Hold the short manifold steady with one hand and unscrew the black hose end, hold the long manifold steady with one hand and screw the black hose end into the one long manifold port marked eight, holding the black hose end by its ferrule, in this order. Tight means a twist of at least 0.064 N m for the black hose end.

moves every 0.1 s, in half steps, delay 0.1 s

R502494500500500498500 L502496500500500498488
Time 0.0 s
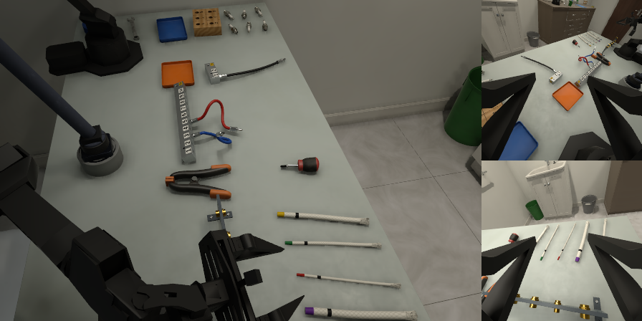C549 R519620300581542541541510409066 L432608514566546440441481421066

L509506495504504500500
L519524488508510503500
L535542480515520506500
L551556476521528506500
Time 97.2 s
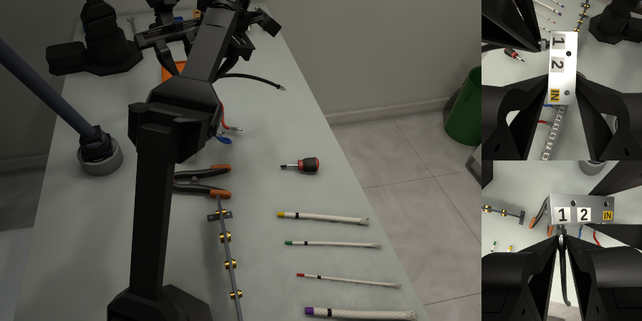C549 R484609395470594483443496582010 L471613398536571440413502450030

R490468499547500528500
R490462499568500538500
R490460501576502541500
R490460501576502543500
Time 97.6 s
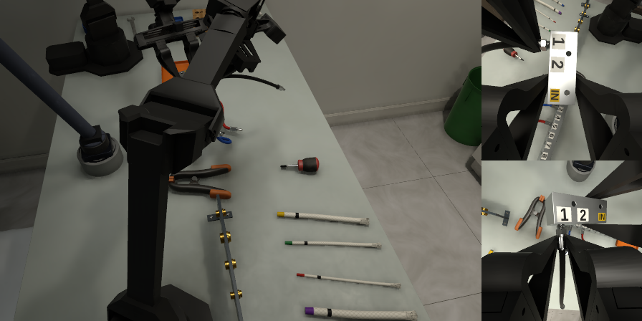C549 R484609395454589505446467577010 L471613398536572440414501450030

R492458501576504543500
R492458503576504543500
R494458503576506543500
R494456503576506543500
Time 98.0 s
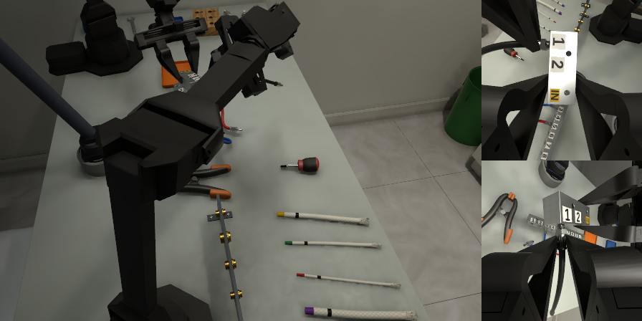C549 R483609396435567535459430558010 L471613398536572440414501449030

R496458504576506543500
R498466504573506547500
R499476506565504548500
R503480506548504536500
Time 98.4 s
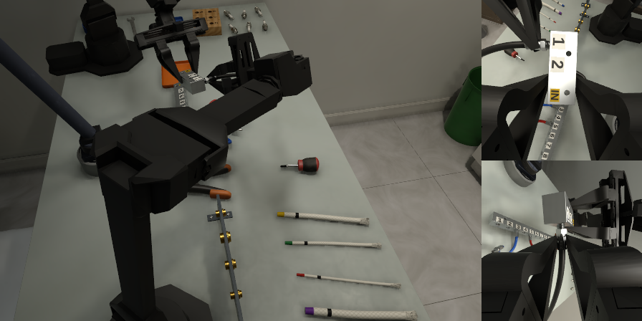C549 R483608397423534554479406528010 L471613398536571440413502450030

R507482511
R511484511513502512500
R513488510
R515490508504500500500
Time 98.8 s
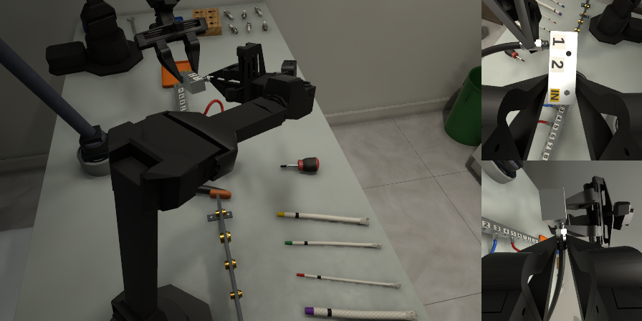C549 R484607398421520558489402519010 L471613398536571440413502450030

R515486508
hold
hold
hold
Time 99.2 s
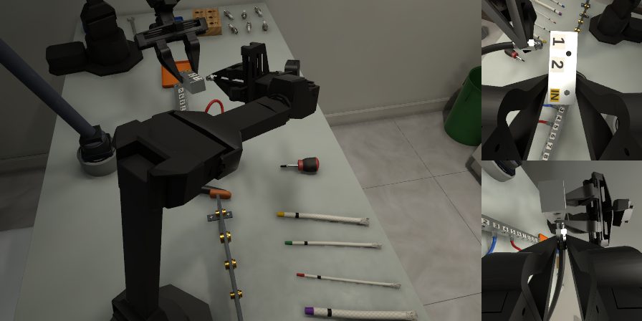C549 R486607399421520558489402519010 L471613398536571440413502450030

R504488502
hold
hold
R515488510502498500500 L482460500493500493500
R528490519500498500500 L467458506491500491500
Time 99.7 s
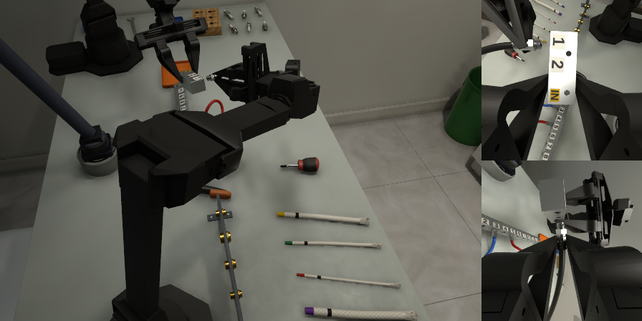C549 R486607399421520558489402519010 L471613398536571440413502450030

R540500541492504497500 L462472536493502491500
R544510557485512494500 L468486571497504494500
R536526569477520491500 L484506607502506496500
R524538571469524488500 L501522629506506501500
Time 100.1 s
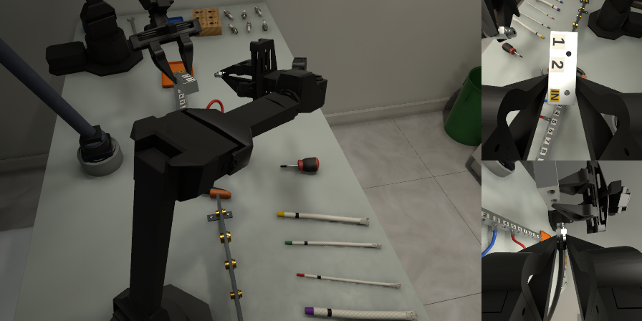C549 R491609405423525558489404526010 L466616403535572441412504452030

R512544570465526486500 L510528638508506501500
R504546567463528486500 L514528641508506503500
R501548564465528486500 L512528640508506503500
R499548562465528486500 L510528640508506503500
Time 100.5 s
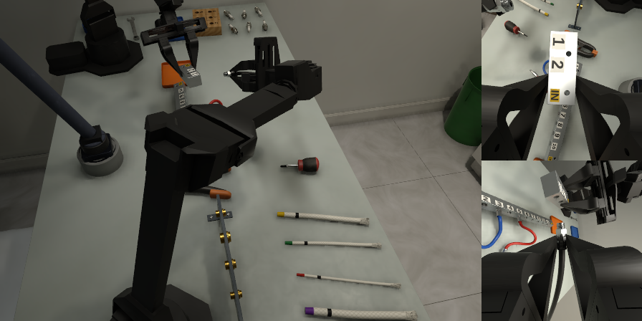C549 R494618415433542562489413548010 L467626424530578445410505458030

R499548562464528484500 L511530636508506501500
R499546562464528484500 L511534634508506503500
R499544562464528484500 L513542630509506505500
R499546560464528484500 L515552631509506507500
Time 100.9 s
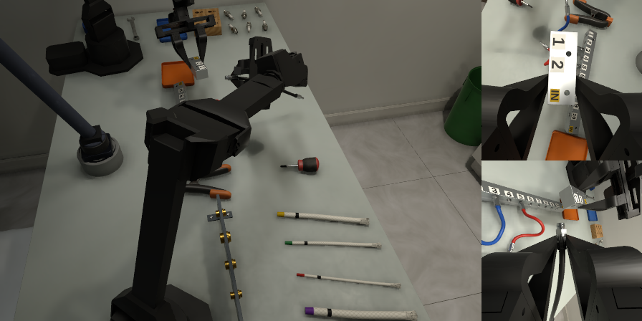C549 R494628424446560560494427568010 L469635445524583450407504463030

R497546558463526486500 L515556631511506507500
R496546556461526486500 L515562635511506509500
R496548554461524486500 L513564632511506509500
R496554554463524486500 L512564626509506507500
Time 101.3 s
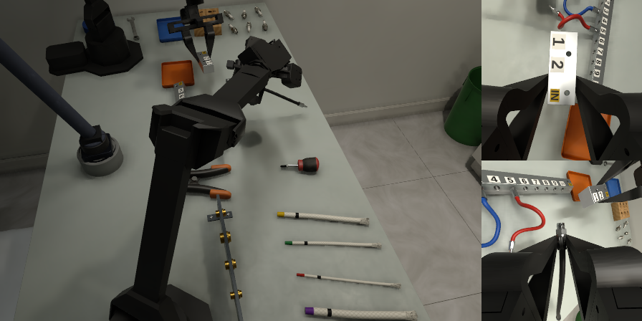C549 R494638432459576551502445583010 L471645465519587455405504468030

R496560550465522486500 L509568600507504505500
R499566546471520487500 L508574571
R500570534481514488500 L505572541
R499570524 L506566521
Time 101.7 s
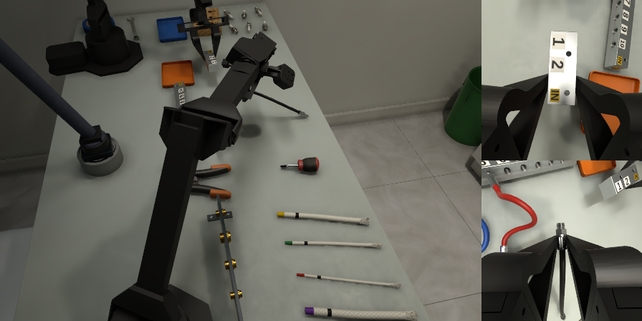C549 R494651439471588538511464593010 L473657481514590458404502472030

R498558516498502496500 L503554508
R496542514504502500500 L502544502
R497522510 L502532502500498498500
R495508507 L502524502
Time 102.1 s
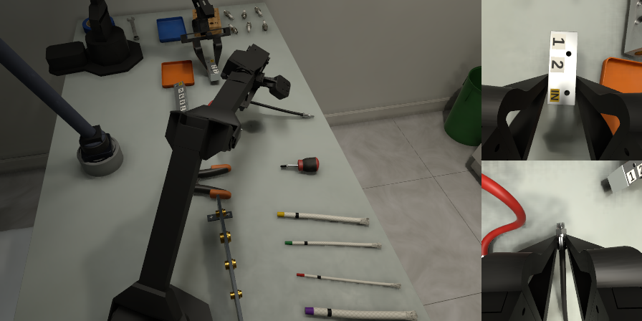C549 R494660441473589536512466593010 L473665482514590458404502472030

hold
hold
L504500500
hold
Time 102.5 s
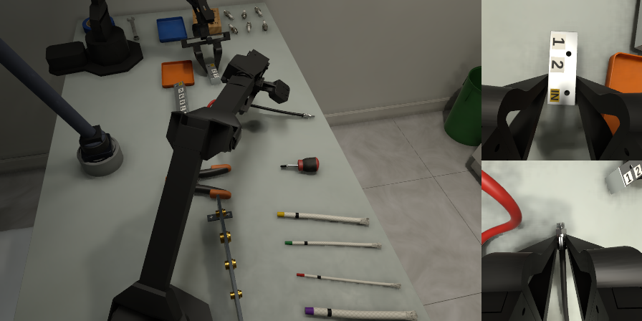C549 R494662441473589537512465593010 L473667482515590459404502471030

R498490504 L504498500500500500522
R504498504 L504494498498500498500
R510508503502502500500 L504488496
R514520504504502498500
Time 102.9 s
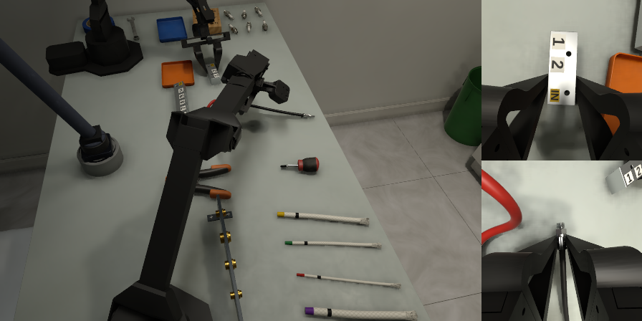C549 R494663441473589537512465593010 L473667482515590458404502471030

R516526504
R514522504504502498500 L506488497498498496500
R508514503
R506508503
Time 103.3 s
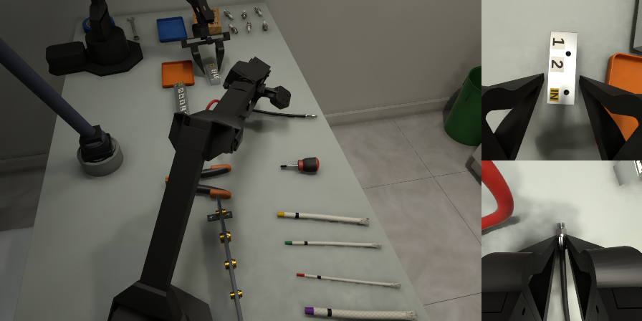C549 R495667441473589538513464593010 L473667482515590458404502471052

hold
hold
hold
R500510500500498496500 L506470503499500494500
R496512500498498496511 L507452507
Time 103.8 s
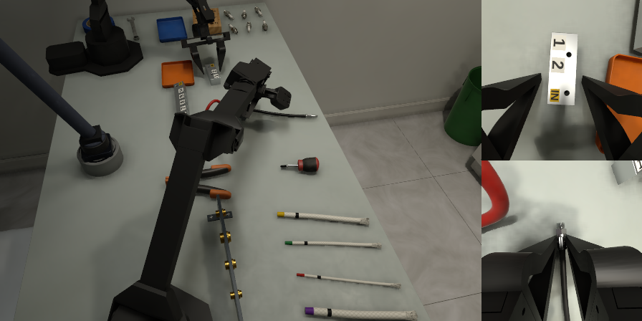C549 R495667441473588538513464592010 L473667482515590458404502471052

L506436517
R496512498498498496500 L508422521499502492500
L513416512501516488500
R495506491 L516416498503534488500
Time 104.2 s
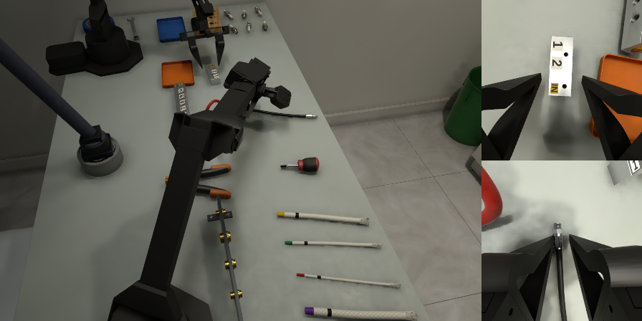C549 R495667442474588540513462592020 L472659484513589457403502475052

R503458494500498500500 L523434478503550488500
R509406495504498500500 L524452463505560493500
R510380483504490496500 L528464451505564493500
R511358475510480487500 L528474445505564494480
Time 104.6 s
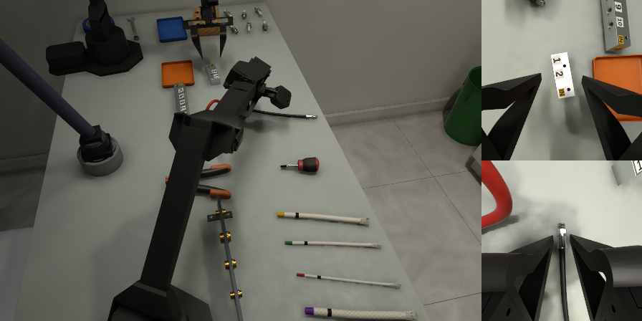C549 R495665440472589536512466593021 L474653480504590457400505502052

R504334464517460474500 L531470443505564493500
R494326451518444464533 L533468443505564493500
R485330440519434458500 L532468445505566491500
R473338433519428456500 L532472445505566491500
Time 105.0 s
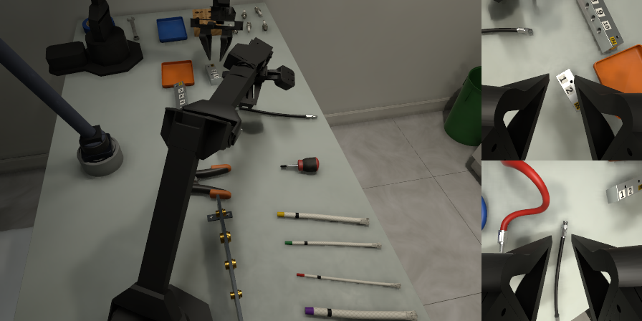C549 R495649433476592532482463591034 L479650472492591460407508536032

R468358430521428454500 L532478445505566491500
R462382427523428454500 L533484443505566493500
R453410422523428454500 L533490443505566493500
R445432417521428454500 L531494443505564493500
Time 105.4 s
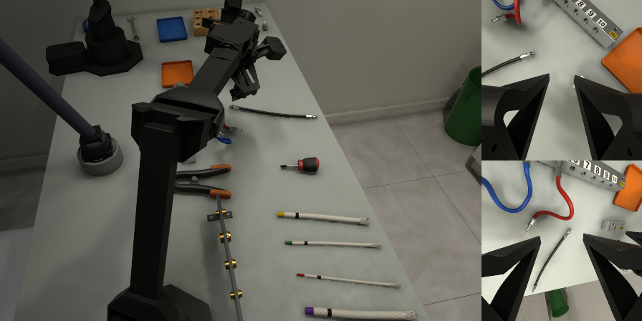C549 R490637421485594531440467572054 L483648464482593468426509567032

R436446412519428454500 L530498445505564491500
R432454408519426454500 L530500445505564491500
R432458408519426454500 L530502445505566491500
R434462408519426456500 L531502443505566493500
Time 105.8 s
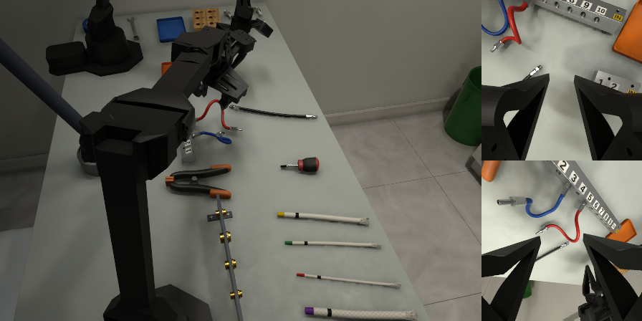C549 R479636405495595532407484534054 L488650455475595479459509591032

R435476414519426456500 L533502443505566493500
R436492422517428458500 L533502443505564491500
R443514439517434460500 L535504444505564491500
R451536454514442465500 L533506443505562491500
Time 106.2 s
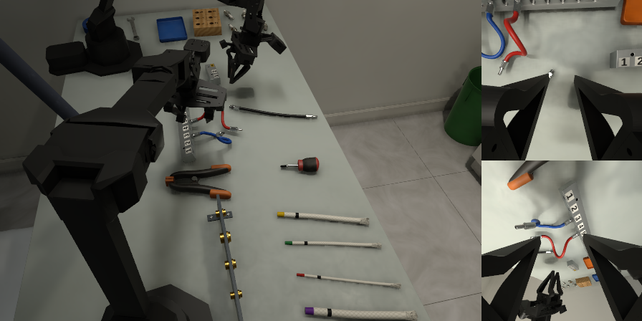C549 R471638395502593536400502500054 L492651448473596490489507599032

R461560471511452471500 L530512447505558493500
R468576480509460477500 L526520453505550493500
R475572489506468483500 L520528466503536494500
R481566494504474486500 L512530479
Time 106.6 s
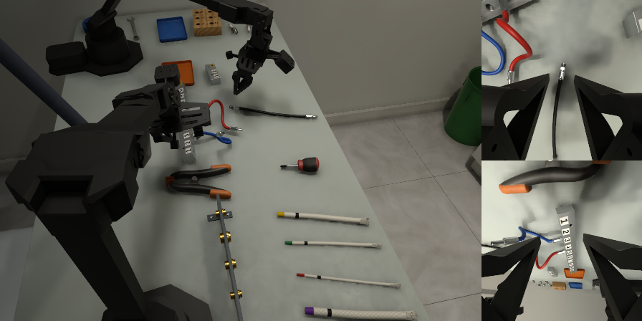C549 R466650390506591540404516477054 L496656441474597500518505598032

R488544497501482490500 L507520489
hold
hold
hold
